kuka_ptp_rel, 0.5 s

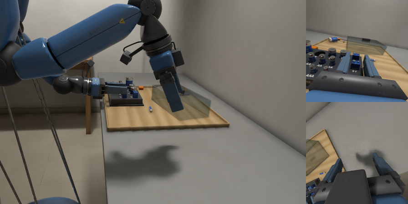R joints 1 -5 125 0 -96 18, 472 -221 938, 42 -1 -91, -29 -95 -12, 94. L joints -38 -32 94 -117 -44 -52, 381 157 850, 100 1 -7, 1 -100 0, 40. Torso joints 713. Base. Camera 272 -781 1121, 23 92 -32, 97 -22 7

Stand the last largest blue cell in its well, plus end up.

L: PTP_REL {A1 3.17, A2 -0.84, A3 6.48, A4 8.98, A5 4.31, A6 -4.47}
